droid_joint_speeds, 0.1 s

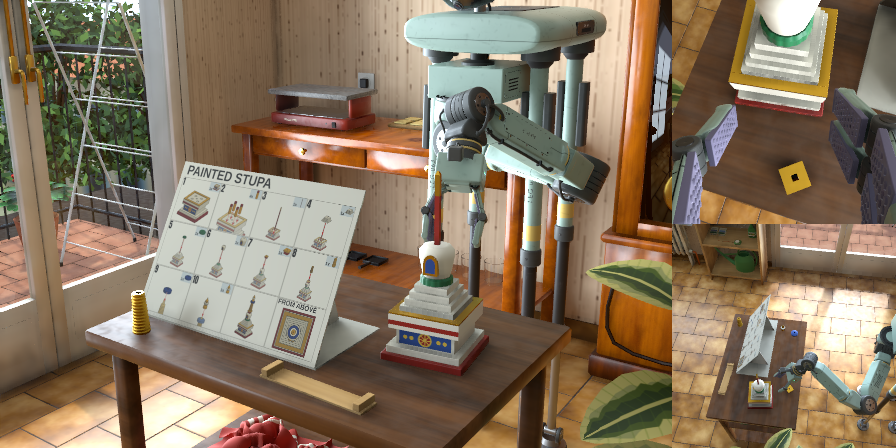R joints -76 83 61 104 114 92 -38, 777 271 168, 55 17 -81, 30 -96 0, 72. Torso joints 578. Base. Camera 1982 911 606, -77 -57 -29, -59 81 -2

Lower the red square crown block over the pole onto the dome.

[-0.08, -0.19, 0.35, 0.43, 0.32, 0.27, -0.89, 0.40, 0.000, 0.000, 0.000, 0.00]
